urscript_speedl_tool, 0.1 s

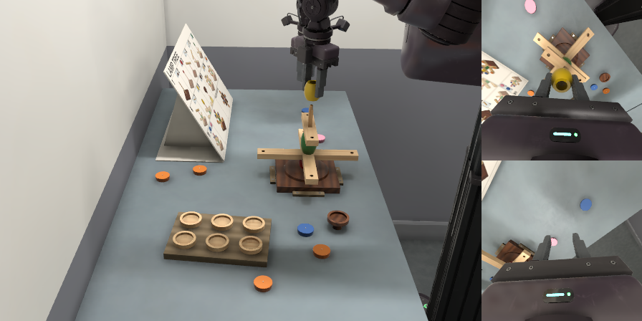R 198 593 1496, 0 100 0, 66 0 75, 43. L 181 520 1215, 0 100 0, 55 0 -83, 38. Base. Camera 764, 0 51 86, 100 -1 0

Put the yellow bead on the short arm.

speedl(in_tool([0.000, 0.000, 0.000, 0.00, 0.00, 0.00]), a=5) # right
rq_move(155) # right
speedl(in_tool([-0.016, 0.016, 0.007, 0.00, 0.00, 0.00]), a=5) # left
rq_move(190) # left
set_base([0.000, 0.000, 0.00])
